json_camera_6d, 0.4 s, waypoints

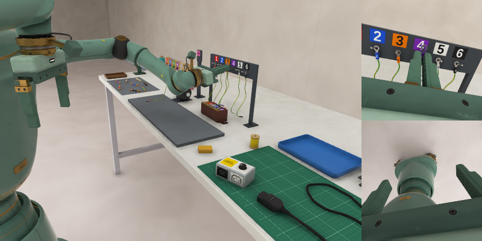R -278 -21 573, 0 92 38, -10 38 -92, 110. L 176 -207 1060, 88 -33 35, 46 35 -82, 4. Base. Camera 416, 0 -92 -38
{"right": {"position": [-0.278, -0.021, 0.573], "rotation": [0.995, 0.036, -0.095, -0.101, 0.380, -0.919], "gripper": 0.110}, "left": {"position": [0.176, -0.207, 1.060], "rotation": [-0.149, -0.876, -0.458, 0.455, 0.351, -0.818], "gripper": 0.004}, "base": [0.000, 0.000, 0.000]}

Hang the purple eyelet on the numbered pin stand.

{"right": {"position": [-0.278, -0.021, 0.572], "rotation": [0.995, 0.036, -0.095, -0.101, 0.381, -0.919], "gripper": 0.110}, "left": {"position": [0.176, -0.194, 1.069], "rotation": [0.061, -0.930, -0.364, 0.459, 0.349, -0.817], "gripper": 0.000}, "base": [0.000, 0.000, 0.000]}
